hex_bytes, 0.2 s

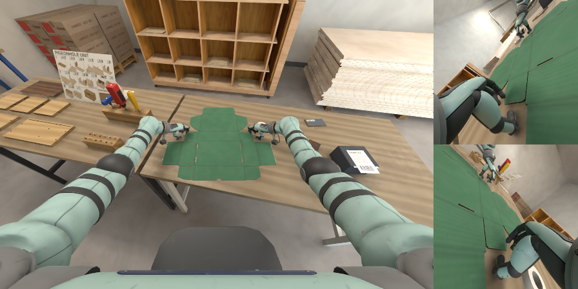R 204 601 541, -20 97 16, -76 -26 60, 18, tips 14 18 91, 14 60 92, 5 37 62. L -183 603 543, 21 97 16, -76 26 -59, 18, tips 14 -18 91, 14 -61 91, 5 -37 62. Base. Head 0 49. Camera 608, 0 78 62, 100 0 0

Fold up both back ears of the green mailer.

8007EB837800800800C6680080080080080080080080080080880E837800800800C4D800800800800800800800800800800800800800800
